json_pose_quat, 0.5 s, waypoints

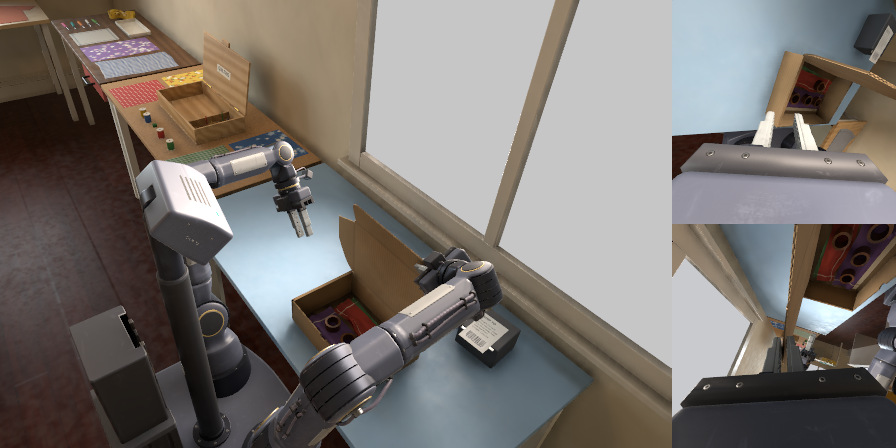R 465 -133 331, 26 79 -56, -91 2 -40, 7. L 394 237 205, 1 -56 -83, 24 -80 54, 28. Base. Camera -166 -624 1070, 48 61 -63, 81 -59 3
{"right": {"position": [0.465, -0.133, 0.331], "rotation": [0.437, -0.681, 0.563, 0.170], "gripper": 0.007}, "left": {"position": [0.394, 0.237, 0.205], "rotation": [0.290, 0.949, 0.119, -0.030], "gripper": 0.028}, "base": [0.000, 0.000, 0.000]}

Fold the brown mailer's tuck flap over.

{"right": {"position": [0.450, -0.134, 0.318], "rotation": [0.533, -0.702, 0.471, 0.036]}}
